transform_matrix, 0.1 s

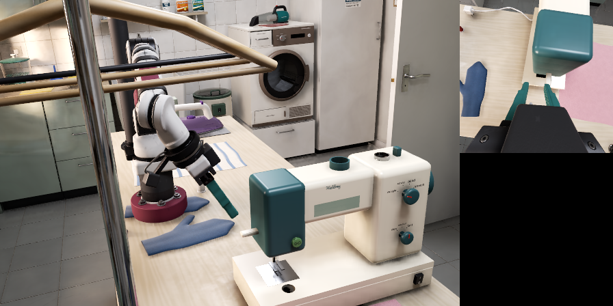R 81 -479 1126, 48 4 -88, 6 -100 -1, 32. Camera -126 -1206 1527, 27 89 -36, 95 -31 -6
matrix: 0.875 0.056 0.480 0.081 0.043 -0.998 0.038 -0.479 0.482 -0.013 -0.876 1.126; gripper: 0.032

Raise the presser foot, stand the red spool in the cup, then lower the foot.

matrix: 0.877 0.159 0.453 0.087 0.115 -0.986 0.124 -0.426 0.467 -0.057 -0.883 1.134; gripper: 0.060
